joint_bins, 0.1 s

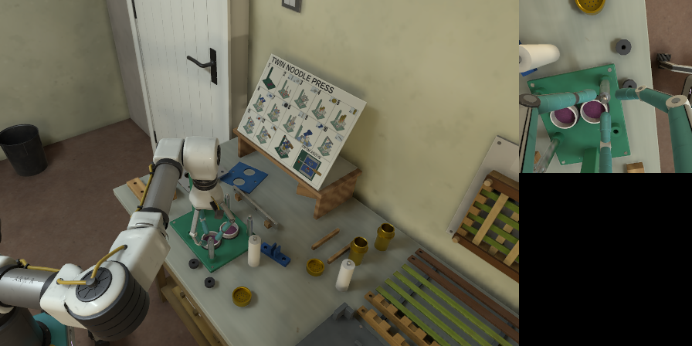R joints 127 45 -96 109 106 -92 -90, 630 -178 115, 1 2 -100, -90 44 0, 30, tips 0 -21 199, 19 11 200, -18 11 199. Torso joints 154. Base. Camera 441 -853 929, 34 69 -64, 91 -41 4

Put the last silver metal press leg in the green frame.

131 120 130 129 132 127 137 44 128 128 128 128 128 128 128 128 128 128 128 128 128
